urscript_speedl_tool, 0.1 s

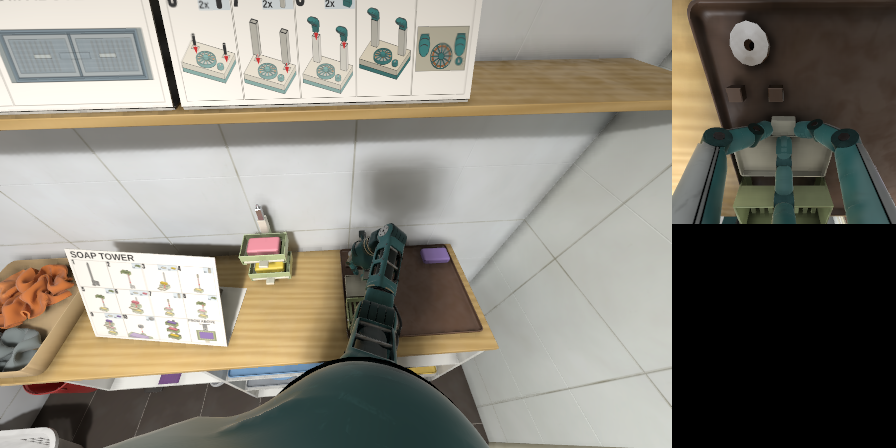R 98 776 437, 0 100 -8, 89 -4 -44, 17, tips 0 -24 152, 19 11 152, -4 2 150. Base. Head 16 49. Camera 1603, 0 75 66, 100 0 0

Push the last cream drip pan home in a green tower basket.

speedl(in_tool([-0.007, 0.005, 0.000, 0.00, 0.00, 0.00]), a=5)
rq_move(252)
set_thumb([0.000, 0.000, 0.000])
set_index([0.000, 0.000, 0.000])
set_middle([0.000, 0.000, 0.000])
set_base([0.000, 0.000, 0.00])
set_head([0.00, 0.00])
